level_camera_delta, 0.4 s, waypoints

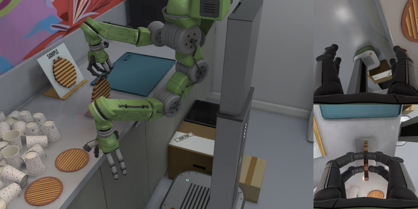R -280 764 1389, 6 99 13, 92 0 -40, 0, tips 19 -8 130, 18 5 130, -18 13 131, -18 -12 131. L -206 897 929, 0 100 0, -60 0 80, 126, tips 18 74 147, 18 -74 147, -18 -74 147, -18 74 147. Base. Camera 940, -2 56 83, 100 3 0

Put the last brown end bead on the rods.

R500504500500501500500t500502499i500498499m500496498r500503498 L500500500500500500500 B500500500
